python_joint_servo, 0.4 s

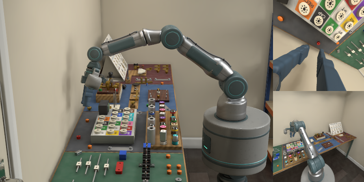R joints 4 46 62 17 60 -21, 779 14 926, 23 24 -94, -20 96 19, 28. Torso joints 63. Base. Camera 744 1912 1626, -11 -94 -32, -99 12 -1
arm.servo_j([0.065, 0.809, 1.075, 0.292, 1.051, -0.365])
arm.gripper.move(0.028)
torso.move(0.063)
base.move(0.000, 0.000, 0.000)

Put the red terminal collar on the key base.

arm.servo_j([-0.016, 0.992, 0.904, 0.261, 0.994, -0.244])
